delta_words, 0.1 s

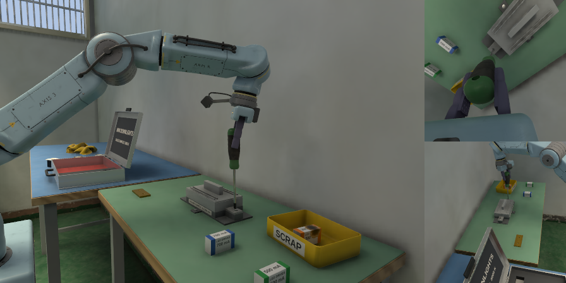R 57 79 679, -20 98 -2, 0 2 100, 31. Base. Camera 278, 0 12 99, 100 -1 0

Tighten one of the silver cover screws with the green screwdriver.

R right 7 down 7 near 1 cw 15 close 9 B500500500
